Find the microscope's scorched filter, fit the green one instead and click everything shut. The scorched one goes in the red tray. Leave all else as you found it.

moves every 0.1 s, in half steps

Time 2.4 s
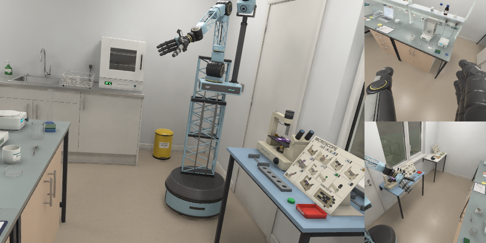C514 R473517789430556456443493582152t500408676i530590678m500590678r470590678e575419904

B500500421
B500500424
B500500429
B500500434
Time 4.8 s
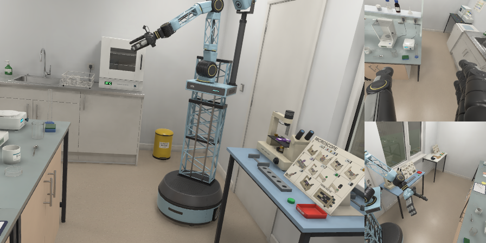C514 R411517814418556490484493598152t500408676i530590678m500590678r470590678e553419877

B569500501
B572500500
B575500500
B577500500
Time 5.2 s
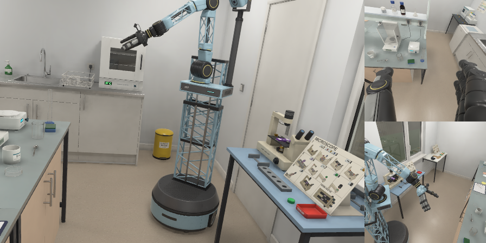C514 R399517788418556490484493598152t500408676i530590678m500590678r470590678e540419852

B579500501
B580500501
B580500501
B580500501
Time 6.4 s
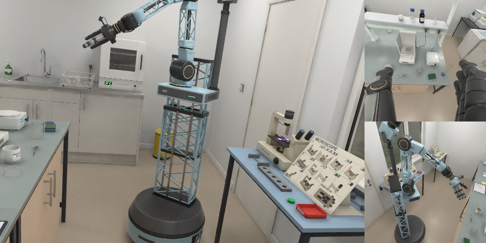C514 R361517708418556490483493598152t500408676i530590678m500590678r470590678e502419772

B548500500
B542500500
B536500500
B529500500
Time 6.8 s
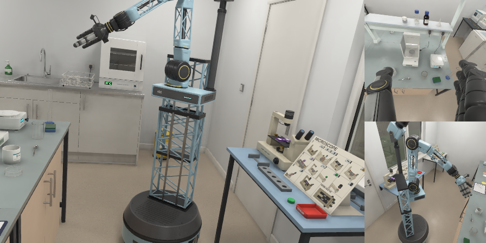C514 R354517694418556490483493598152t500408676i530590678m500590678r470590678e495419756

B522500500
B515500500
hold
B503500502
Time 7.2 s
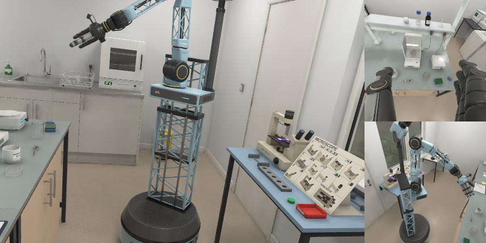C514 R352517689418556490483493598152t500408676i530590678m500590678r470590678e492419750

B502500507
B505500513
B507500520
R500500497 B509500527
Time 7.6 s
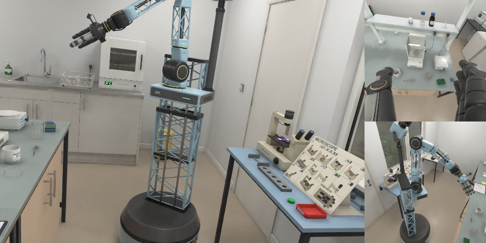C514 R354517681419556486479493598152t500408676i530590678m500590678r470590678e492419748

R501500498 B511500534
B513501540
B516501546
R500500497 B518501551
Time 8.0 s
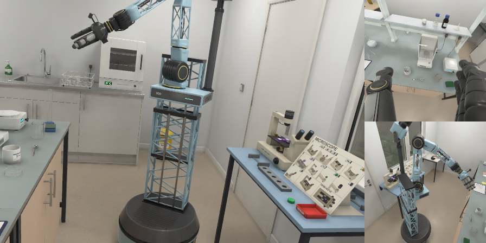C514 R363517659421556477468493595152t500408676i530590678m500590678r470590678e492419743

B520501556
R501500499 B521501561
B523502566
B524502571
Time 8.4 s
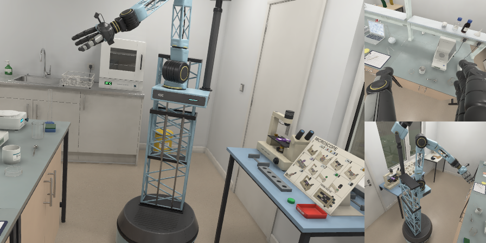C514 R381517628426556464452493588152t500408676i530590678m500590678r470590678e493419733

R502500499 B526502574
R502500499 B527502576
B528502580
B529503583
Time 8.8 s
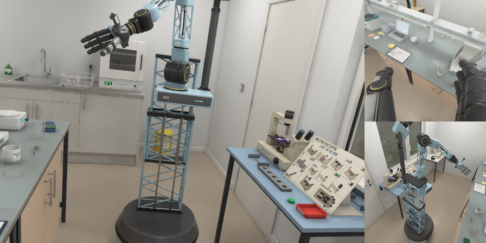C514 R410517595435556449434493575152t500408676i530590678m500590678r470590678e496419722

R502498499 B530503585
B530503585
B530503585
B530503586
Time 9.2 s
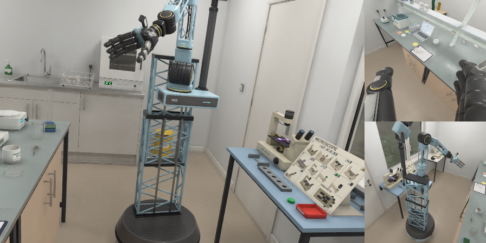C514 R450517566450556435418493557152t500408676i530590678m500590678r470590678e503419710

B530503586
B530503586
B530503585
B529503583
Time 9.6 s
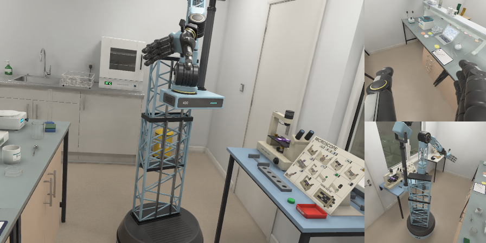C514 R496517548467556424407493536152t500408676i530590678m500590678r470590678e512419701

B528503580
B527503577
B526502574
B525502571
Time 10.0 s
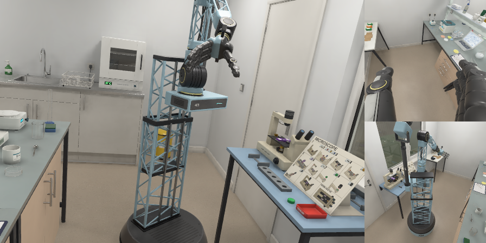C514 R539517541484556419401493515152t500408676i530590678m500590678r470590678e523419694

R498500501 B524502568
B522502564
B520502558
B518502553
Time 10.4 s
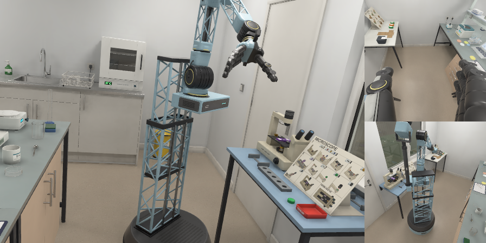C514 R574517543498556417400493498152t500408676i530590678m500590678r470590678e532419690

B516502548
R498500499 B514502542
B512501536
B510501529
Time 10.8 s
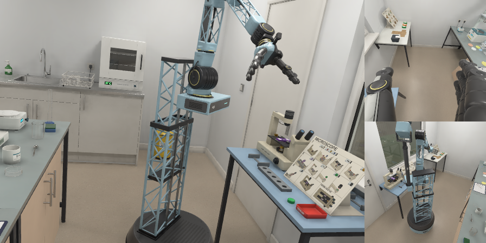C514 R596517547507556418401493487152t500408676i530590678m500590678r470590678e539419689

B508501524
B505501518
R498500499 B503501511
hold
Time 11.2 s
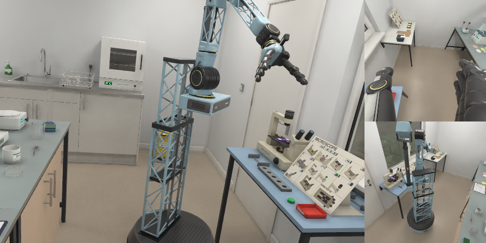C514 R604517549510556418402493483152t500408676i530590678m500590678r470590678e542419688

hold
R500500500
hold
hold
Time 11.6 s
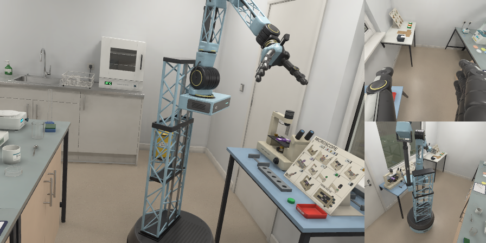C514 R604517549511556418402493483152t500408676i530590678m500590678r470590678e542419688

hold
B500500500
Ri500504498r500504498
Ri500515493r500515493
Ri500524487r500524487
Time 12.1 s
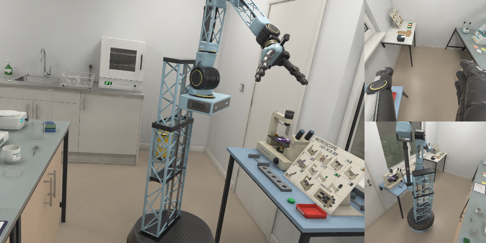C514 R604517549511556418402493482152t500408676i530596676m500590678r470596676e542419688

Ri500527483r500527483
Ri500520485r500520485
hold
hold
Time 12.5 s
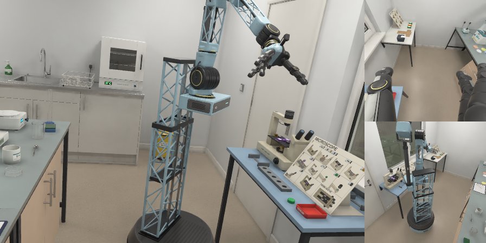C514 R604517549511556418402493483152t500407676i530623658m500590678r470623658e542419688

hold
R519502504499492504500t500501500m500499500
R543504509497482510500t500504500m500496500
R571508518494470518500t500508500m500492500
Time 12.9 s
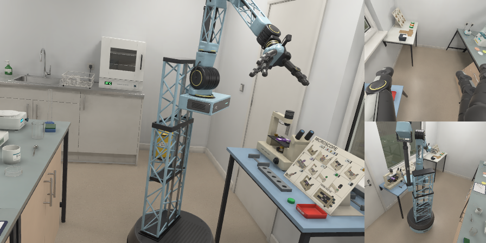C514 R608518550513556418403490477152t500409676i530624657m500588678r470624657e542419688

R591510525493462522500t500510500m500491500
R605510533494454525500t500510499m500490499
R610512539491452526500t500509499m500490499
R608516545490450527500t500507500m500490500
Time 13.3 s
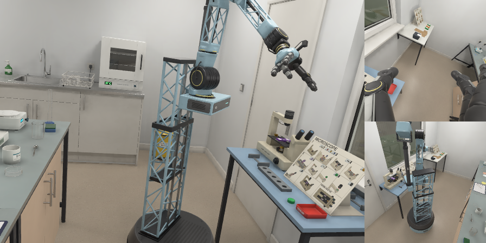C514 R628520555527556422417473452130t500421676i530624657m500575678r470624657e547419685

R606518551490450527500t500506500m500490500
R604516557489450524500t500507500m500489500
R601516562489452524500t500507500m500489500
R597518567488452523500t500508499m500489500
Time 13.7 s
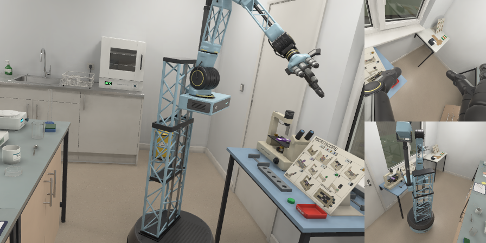C514 R649524566542557429444455431109t500429676i530624657m500562678r470624657e551420682

R595518570488450523500t500508499m500489500
R590522574488450523500t500508500m500495500
R588520580488450523500t500508500m500495500
R584522585486450522500t500509500
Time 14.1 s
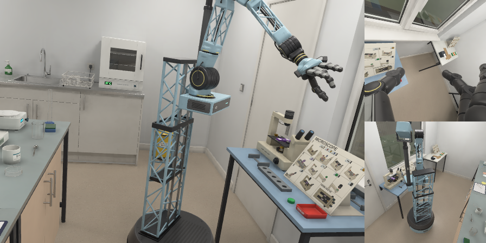C514 R668528581554559440478441422092t500438676i530624657m500553678r470624657e556421680

R579522588485450521500t500510500
R573522589483450523500t500505500i500498502m500488499r500498502
R571522592483450523500t500498500i500501500m500499500r500501500
R567522597485448521500t500499500i500501500r500501500
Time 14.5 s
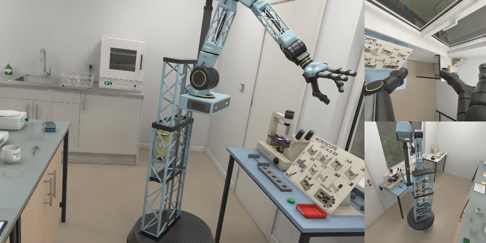C514 R684533598562563453515432428077t500445676i530624657m500545678r470624657e561422679

R562524601483448520500t500503500
R555524600483448520500
R553524604481448519500
R548526607481448519500
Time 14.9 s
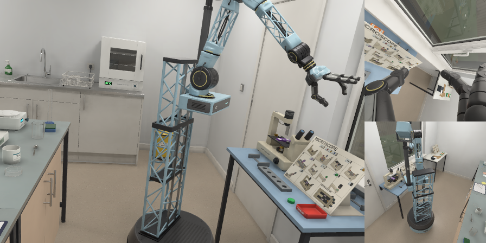C514 R696538619567567469548429449079t500447676i530624658m500549678r470624658e566422679

R542526608481446519500
R535526611480446517500
R531526613480446517500e525506516
R527528615477444518500
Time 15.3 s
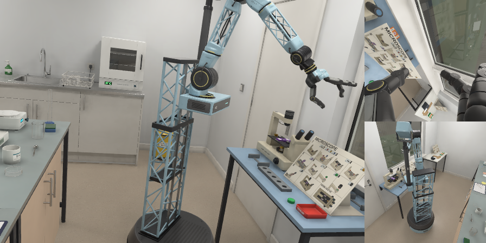C514 R704544640567572483570431481079t500447676i530624658m500549678r470624658e571423681

R524528619477440518500
R516530619475440517500
R508528610477442515500
R504528610478442513500
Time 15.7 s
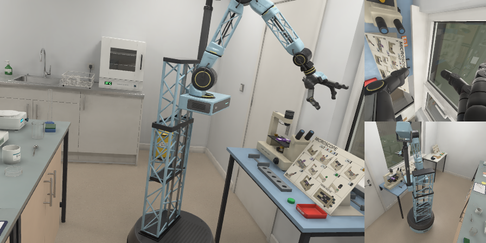C514 R708550664562578497577440523079t500447676i530624658m500549678r470624658e576425684

R500526607478442513500
R494526605476442512500
R491524603476442512500
R486524599476442512500
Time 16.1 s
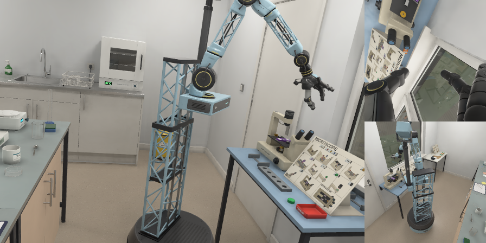C514 R707556686554584507564454561079t500447676i530624658m500549678r470624658e580426687

R484524595474442511500
R481522593476442509500
R479520589476442509500
R475518584474442508500e515504523
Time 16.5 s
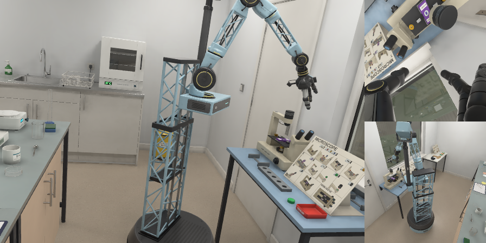C514 R704560704544589511536471589079t500447676i530624658m500549678r470624658e583427690

R475520581475442507500e513504527
R472516579475442507500
R473514574475442507500
R474514565474444505500
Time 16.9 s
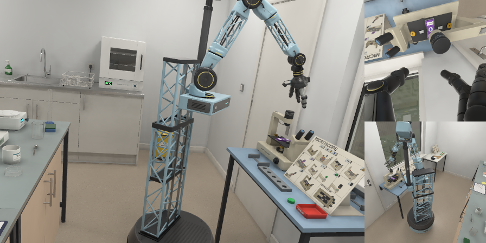C514 R699564720535593511497490599079t500447676i530624658m500549678r470624658e586428695

R478522553476452505500
R484534538486470502500
R491542518496488502500
R496530505
